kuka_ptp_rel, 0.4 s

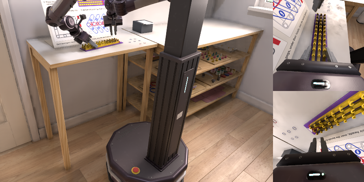R joints 13 6 -58 73 55 -75 34, 453 -88 861, 32 -33 -89, 53 84 -12, 14. L joints 20 16 -19 44 -69 -13 153, 434 87 820, 0 -74 -68, -100 0 0, 50. Torso joints 922. Base. Camera -565 760 1216, 58 -63 -51, -71 -70 7

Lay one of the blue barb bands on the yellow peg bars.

R: PTP_REL {A1 -0.68, A2 -2.59, A3 11.03, A4 0.12, A5 -18.70, A6 -10.35, A7 -14.78}
